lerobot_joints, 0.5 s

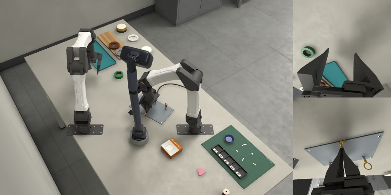R joints 68 6 119 58 105 104, 169 -39 829, 23 -13 -96, 58 81 3, 4. L joints 1 26 75 81 91 1, 397 295 909, -3 3 -100, 1 100 2, 75. Camera -869 -66 2106, 67 2 -75, 1 -100 -1
{"right_j1.pos": 68.1, "right_j2.pos": 5.7, "right_j3.pos": 118.7, "right_j4.pos": 57.9, "right_j5.pos": 105.2, "right_j6.pos": 104.3, "right_grip.pos": 5, "left_j1.pos": 1.5, "left_j2.pos": 26.4, "left_j3.pos": 74.9, "left_j4.pos": 80.6, "left_j5.pos": 91.4, "left_j6.pos": 0.7, "left_grip.pos": 100}

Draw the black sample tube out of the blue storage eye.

{"right_j1.pos": 78.8, "right_j2.pos": 17.2, "right_j3.pos": 101.0, "right_j4.pos": 63.8, "right_j5.pos": 98.5, "right_j6.pos": 109.2, "right_grip.pos": 3, "left_j1.pos": 1.5, "left_j2.pos": 26.4, "left_j3.pos": 74.9, "left_j4.pos": 80.6, "left_j5.pos": 91.4, "left_j6.pos": 0.7, "left_grip.pos": 100}
